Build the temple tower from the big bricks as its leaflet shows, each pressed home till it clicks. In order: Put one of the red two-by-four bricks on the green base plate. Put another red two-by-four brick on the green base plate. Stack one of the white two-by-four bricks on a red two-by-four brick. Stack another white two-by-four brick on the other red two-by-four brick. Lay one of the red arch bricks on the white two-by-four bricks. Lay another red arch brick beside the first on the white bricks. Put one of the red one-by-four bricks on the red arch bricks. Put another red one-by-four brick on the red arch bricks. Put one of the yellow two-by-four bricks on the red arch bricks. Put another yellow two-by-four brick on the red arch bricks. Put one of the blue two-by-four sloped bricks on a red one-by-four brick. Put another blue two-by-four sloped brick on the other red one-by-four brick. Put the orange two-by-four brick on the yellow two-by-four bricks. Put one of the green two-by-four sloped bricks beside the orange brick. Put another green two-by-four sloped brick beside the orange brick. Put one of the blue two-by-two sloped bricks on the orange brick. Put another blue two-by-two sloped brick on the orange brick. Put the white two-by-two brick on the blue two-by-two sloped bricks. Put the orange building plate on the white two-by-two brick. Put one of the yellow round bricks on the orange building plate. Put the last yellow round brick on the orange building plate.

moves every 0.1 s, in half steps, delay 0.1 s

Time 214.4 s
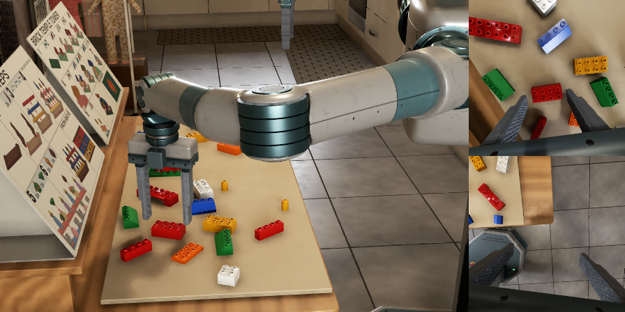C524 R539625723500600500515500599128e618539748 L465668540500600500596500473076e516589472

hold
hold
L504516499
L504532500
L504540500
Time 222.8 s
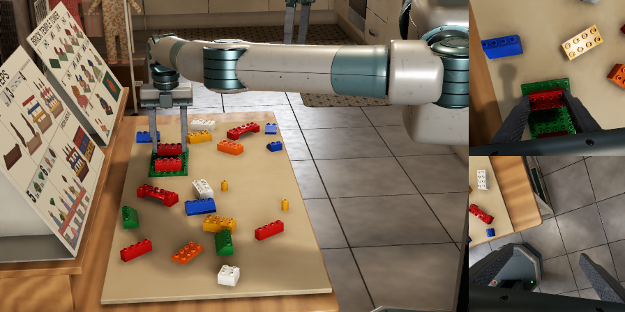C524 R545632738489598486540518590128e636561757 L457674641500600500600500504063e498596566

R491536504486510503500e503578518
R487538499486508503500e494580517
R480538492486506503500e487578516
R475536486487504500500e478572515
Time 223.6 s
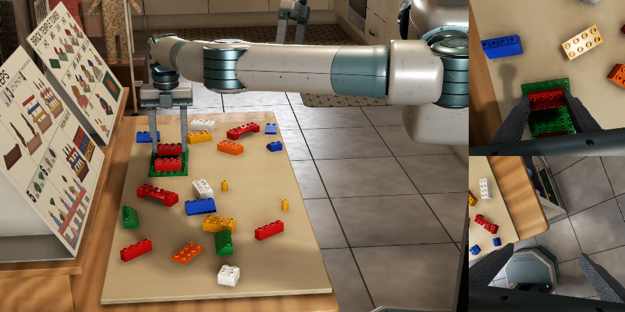C524 R539644736485595472545531584128e634584762 L457674641500600500600500504063e498596566

R453524466494496500500
R450520463495494498500
R445516461496494500500
R445512461497492499500e426540502
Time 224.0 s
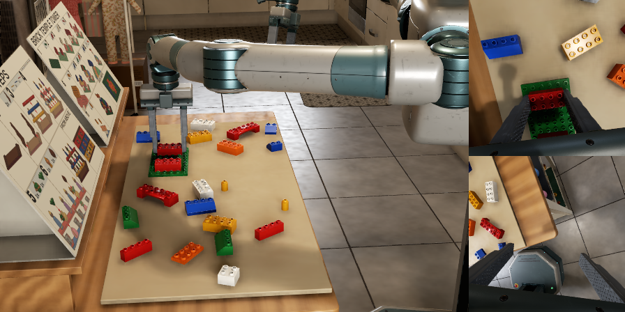C524 R531648731486594468543535584128e625593763 L457674641500600500600500504063e498596566

R445510461499490498500e427512499 Le501514504
R444506459501488497500e425498498
R440504459503488497500e415494495
R440500459507486497500e414490494
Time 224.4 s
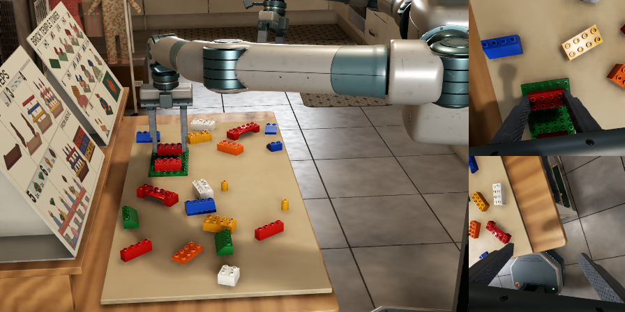C524 R522649724489594467538535586128e611598763 L457674641500600500600500504063e498596566

R444496465509488496500e420490491
R450494470512488498500e421484489
R453492473512488498500e425480488
R455490476514488497500e429476486
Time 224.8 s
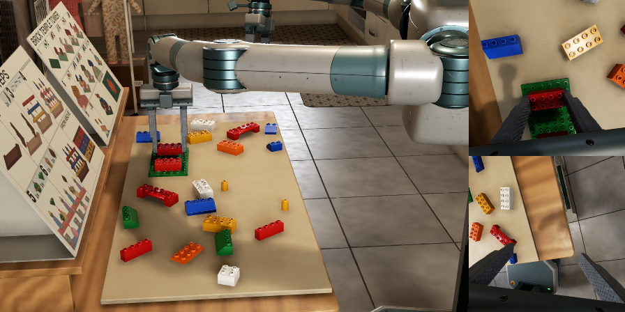C524 R513649719493596471532529590128e599596761 L457674641500600500600500504063e498596566

R458488479514488497500e432470485 Le502512506
R460486483514488497500e436466483 Le502510506
R463484486516488496500e440464482
R465482492516490498500e449462483
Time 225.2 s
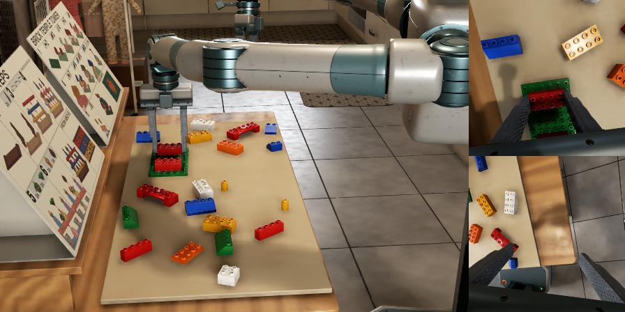C524 R507647717496597477528523593128e591592759 L457674641500600500600500504063e498595566

R468480495516492498500e448460481
R471476498516494498500e457456482
R475476501516494498500e461458482
R477478502516494498500e466460483
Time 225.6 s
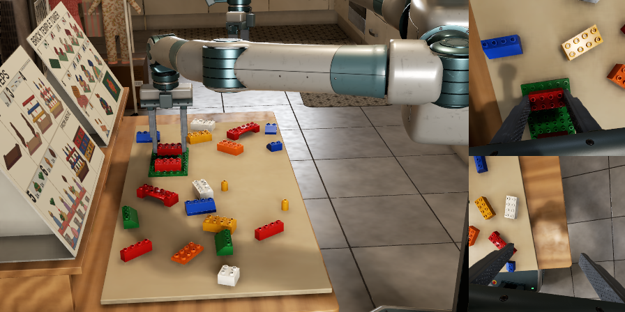C524 R502644716499599486523514596128e583586757 L457674641500600500600500504063e498595566

R480478503515496499500e468468484
R482478504513496500500e473466485
R484480504513498500500e478470487
R487482505511498500500e481476488
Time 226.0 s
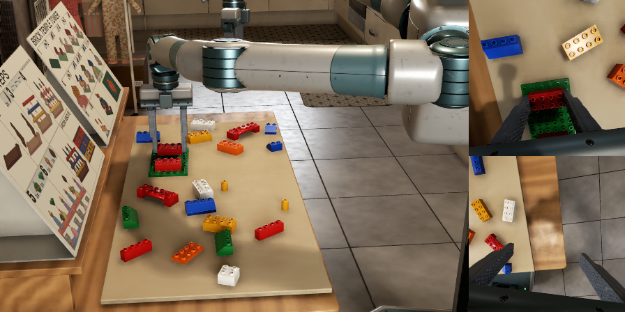C524 R499641717500600494521506598128e578580754 L457674641500600500600500504063e498595566

R491484504508498499500e483478489
R493488503506498500500e486482490
R494490502
R496494500504500500500
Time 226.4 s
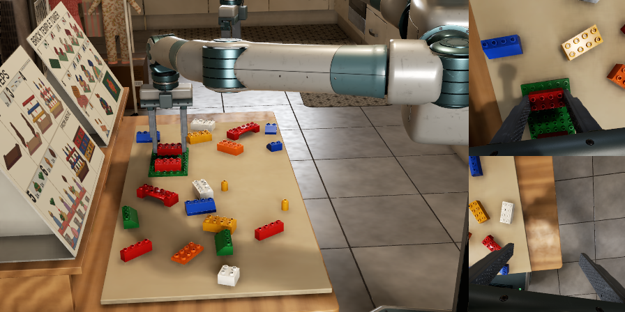C524 R498638718500600499520501598128e576576753 L457674641500600500600500504063e498595566

R498496501
R499498498502500499500
hold
hold
hold
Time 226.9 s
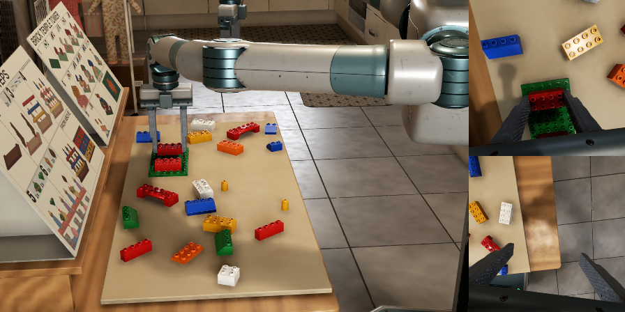C524 R497638718500600500520500598128e575575752 L457674641500600500600500504063e498595566

hold
R499498498
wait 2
L503510497
L503500497
L503496497
L503496497500500500513
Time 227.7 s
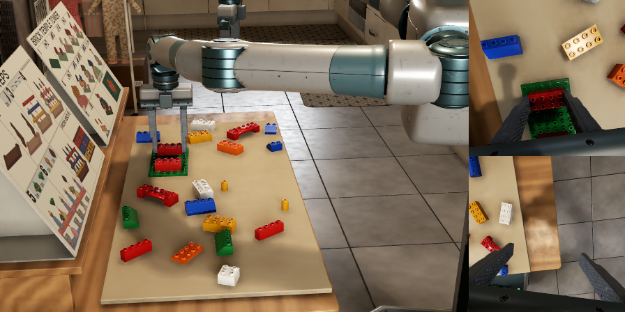C524 R497638718500600500520500598128e575575752 L457674641500600500600500504063e498595566

R503496497
hold
hold
R501502497500500500460 L501494497
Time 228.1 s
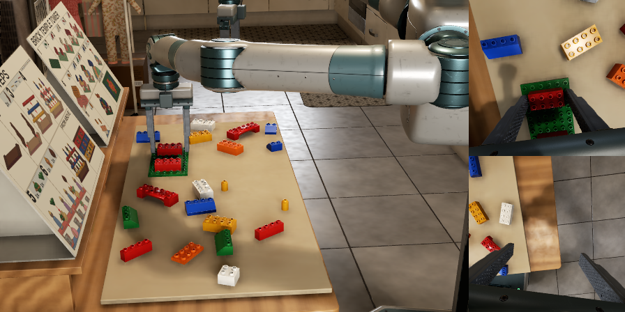C524 R497638718500600500520500598128e575574752 L457674641500600500600500504076e497595566

R500514496500500500460 L503472497
R499528492500500500460 L504448492
R489542476500502500460 L511440477500496500500
R475554456500502500460 L521450454500492500468
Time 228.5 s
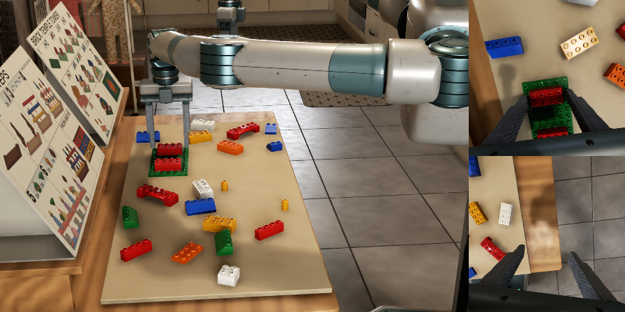C524 R496641717500600500520500598055e574576752 L458668640500600500600500505076e497591564

R454564423500504500489 L534466421500488500500
R434570397500506500500e401514445 L547480391500484500500
R422572377501508502500 L555492368500480500500
R421572374501508502500 L562498357501478497500
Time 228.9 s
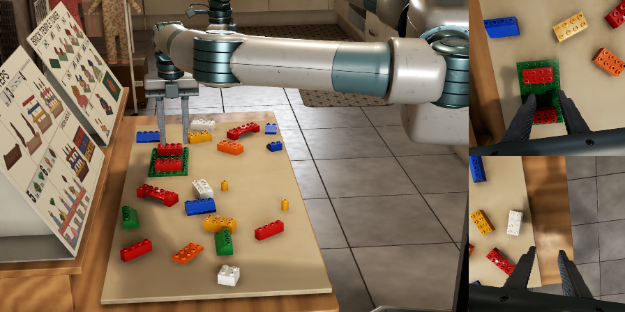C524 R489651706501600500522500597044e565578748 L463664628499600500599501511044e495588552

R431570389501508502500 L565504354501478497500
R448568413 L567508353499478498500
R469560445 L566510356499478498500
R485550471 L562512364499478498500
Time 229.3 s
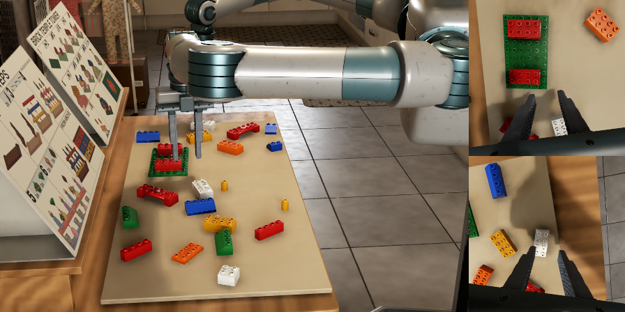C524 R477664688501600500526500597044e547583735 L473665603499600501597501524044e495586520

R496532489 L552512382499480498500
L543512409499484498500
L527512441
R500500500 L516510468
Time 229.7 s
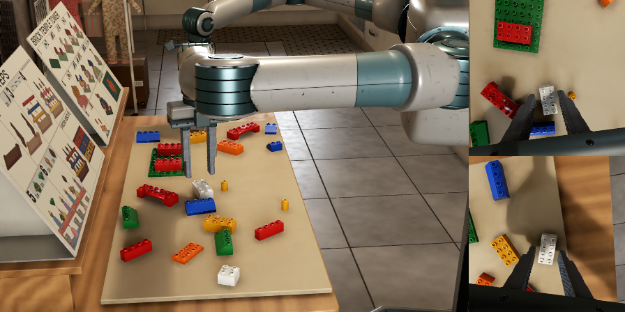C524 R477668687500600500526500596044e546585734 L480667588499600501594501533044e498586506

hold
hold
hold
hold
L502500499
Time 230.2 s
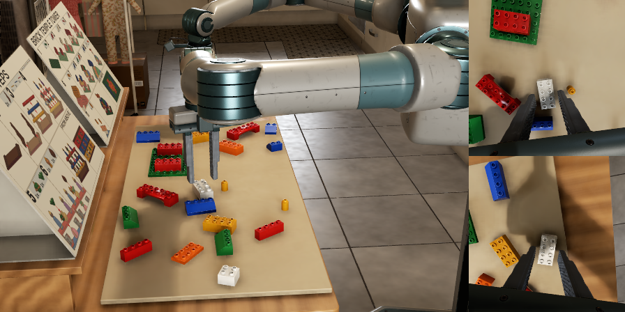C524 R476668687500600500526500597044e546585734 L481668585500600500594500534044e500587503

hold
R504496499
hold
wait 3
R502498499 L501516497
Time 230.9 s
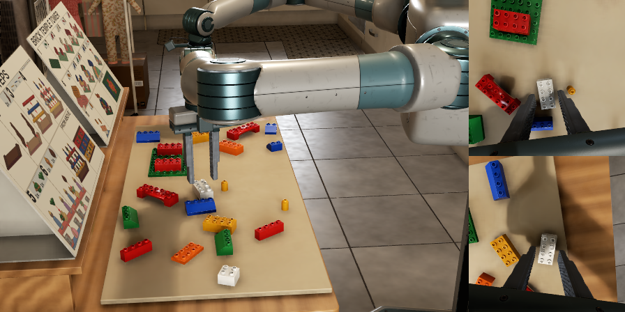C524 R477668687500600500526500596044e546585734 L481668585500600500594500534044e500587503

L501532497
L501540497
L502538499
L502524499500500500500
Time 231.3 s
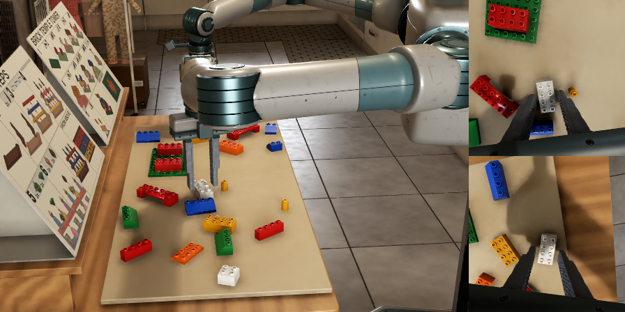C524 R477668687500600500526500597044e546585734 L481673585500600500594500534044e499590503

hold
L502504499
hold
L502500499500500500472
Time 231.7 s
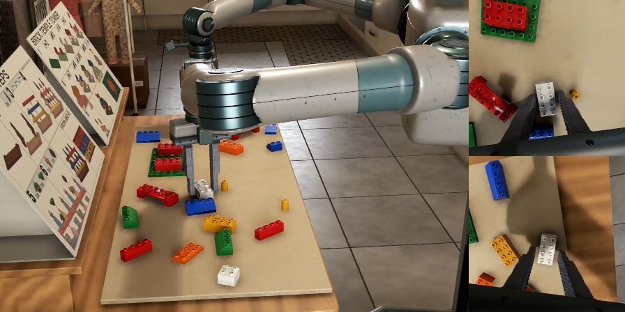C524 R477668687500600500526500597044e546585734 L481675585500600500594500534044e499592503

hold
hold
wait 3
L502482499
L501468502500498500500
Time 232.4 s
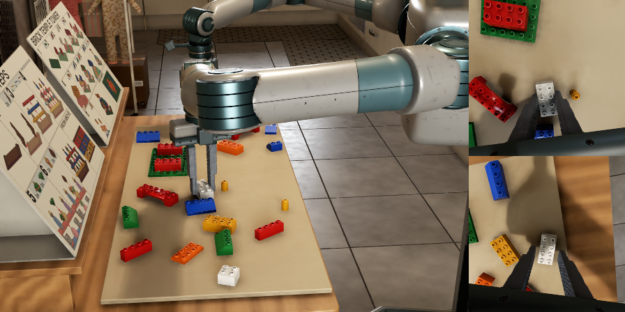C524 R477668687500600500526500597044e546585734 L481675585500600500594500534031e499592503

L493452511500486500500
L485448523500472500500e493468526
L469452544500450500500
L459460560500430500500
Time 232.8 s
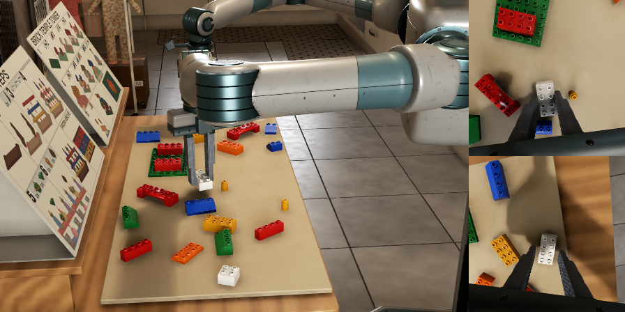C524 R477668687500600500526500597044e546585734 L479668588500600500589500546031e498587506

L450474572500416500500
L446482578501410502500
L442488579501406502500
L445492580501406502500
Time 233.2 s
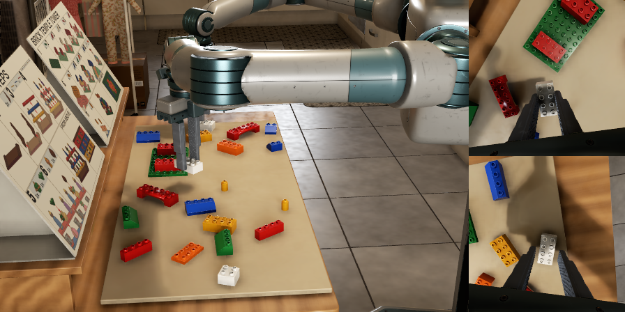C524 R477668687500600500526500597044e546585734 L471664599501600500563500577031e496586516

L444496579501406502500
L447500575501410502500
L455504564501424502500
L467506549501442502500
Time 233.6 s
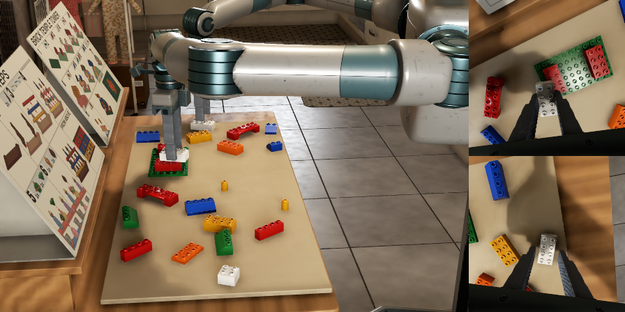C524 R477668687500600500526500597044e546585734 L462664611501600500517500599031e494586531

L479506529501464502500
L490506514
L497502503501492502500
hold
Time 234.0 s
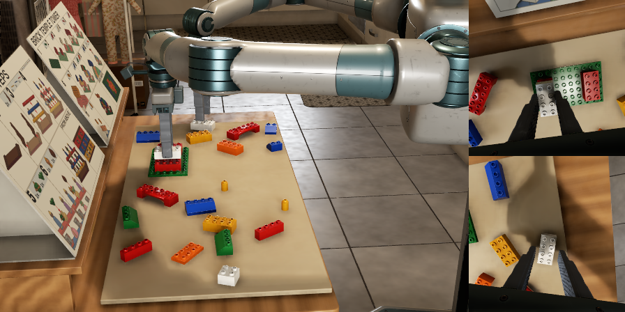C524 R477668687500600500526500597044e546585734 L459665617500600500497500600031e494587539

L501498497
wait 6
L500504496
L499512496
L500514496
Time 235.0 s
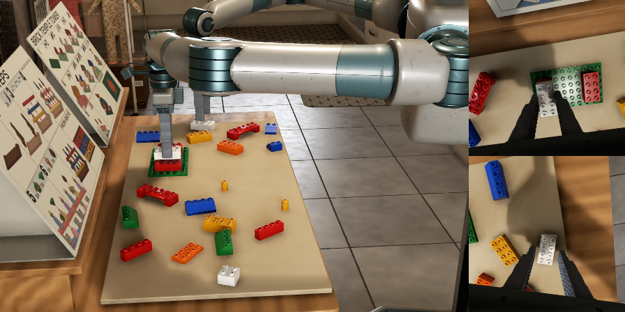C524 R477668687500600500526500597044e546585734 L458666617500600500496500600031e494587539

L500512496
L505506496
L506504500
L505502502
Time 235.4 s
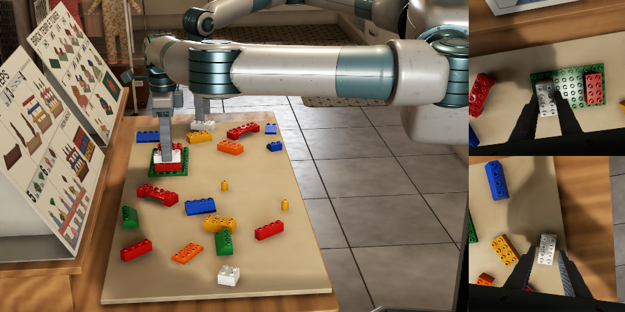C524 R477668687500600500526500597044e546585734 L458668616500600500496500600031e494589539

L501502504
L498502501
L497504497
L500510496
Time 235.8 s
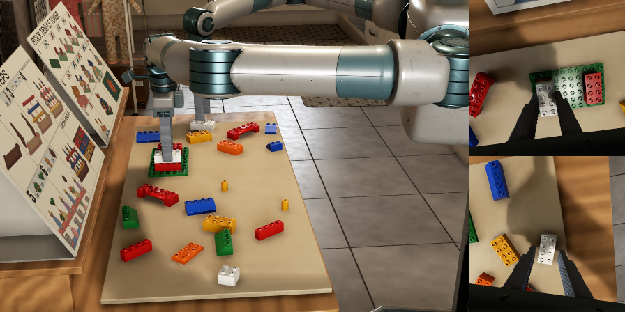C524 R477668687500600500526500597044e546585734 L458668617499600500496500600031e494589540

L500518496
L500526496
L500530496
L500532496
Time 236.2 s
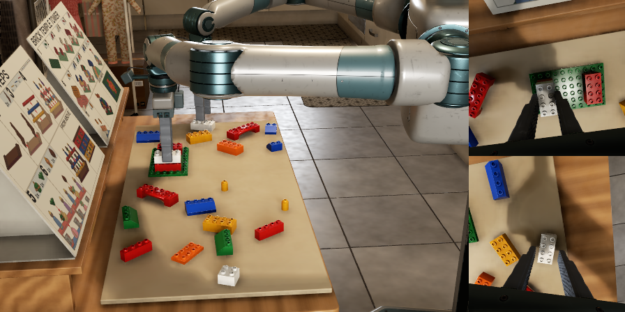C524 R477667687500600500526500597044e546585734 L458668617499600500496499600031e494590539

hold
hold
R497516499500502500500
R496532500
